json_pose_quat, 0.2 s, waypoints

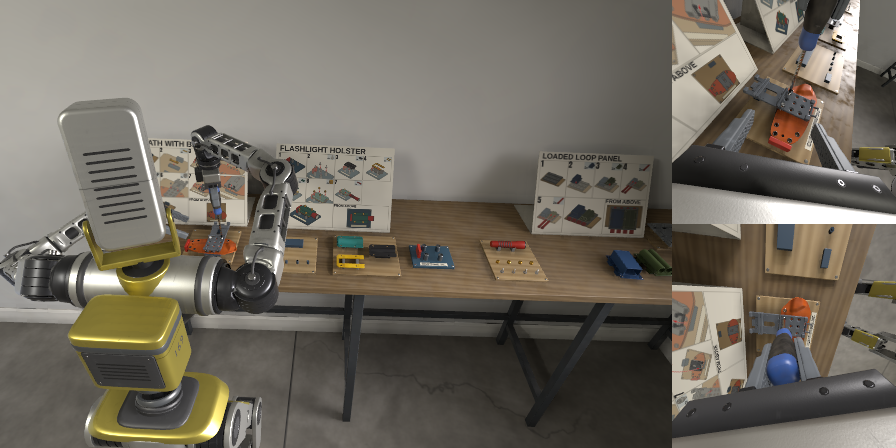R 499 -6 185, 0 0 -100, -94 -34 0, 29. L 477 103 88, 23 -79 -57, -96 -28 0, 80. Base. Camera -571 -389 916, 80 0 -60, 3 -100 4
{"right": {"position": [0.499, -0.006, 0.185], "rotation": [0.001, -0.818, 0.576, -0.002], "gripper": 0.029}, "left": {"position": [0.477, 0.103, 0.088], "rotation": [0.277, 0.708, -0.533, 0.371], "gripper": 0.080}, "base": [0.000, 0.000, 0.000]}

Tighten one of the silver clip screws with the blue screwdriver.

{"right": {"position": [0.499, -0.005, 0.184], "rotation": [0.000, -0.703, 0.711, -0.002], "gripper": 0.020}, "left": {"position": [0.477, 0.104, 0.087]}}
